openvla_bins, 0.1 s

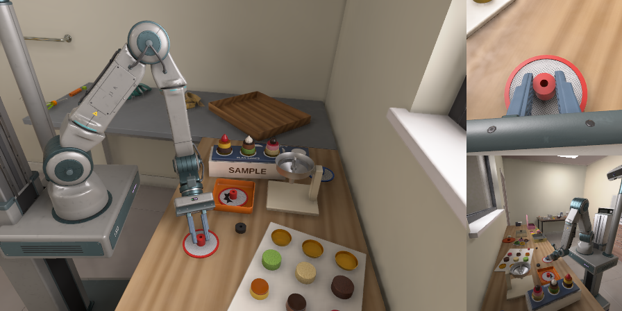R -92 231 816, 23 93 -30, -95 14 -29, 24. Base. Camera 656, 3 -85 -53

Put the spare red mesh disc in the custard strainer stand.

128 124 126 128 127 128 0 128 128 128
